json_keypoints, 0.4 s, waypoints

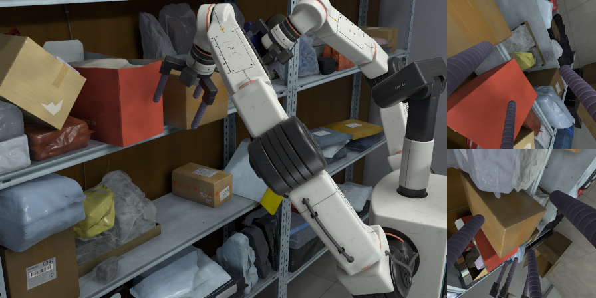R 554 -131 1226, 73 14 -67, -32 -80 -52, 115. L 592 141 1176, 50 -20 -84, -74 41 -54, 116. Camera -70 1203 1493, 43 -84 -32, -89 -46 0
{"right": {"points": [466.9, -148.2, 1306.5, 575.8, -77.4, 1261.1, 533.2, -184.8, 1191.6]}, "left": {"points": [531.9, 165.9, 1277.2, 541.5, 168.9, 1139.6, 642.1, 113.7, 1212.7]}}

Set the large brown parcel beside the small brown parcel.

{"right": {"points": [479.5, -150.2, 1258.5, 587.2, -85.2, 1202.8, 528.5, -185.8, 1134.9]}, "left": {"points": [531.9, 166.1, 1276.9, 541.6, 169.0, 1139.4, 642.1, 113.9, 1212.4]}}
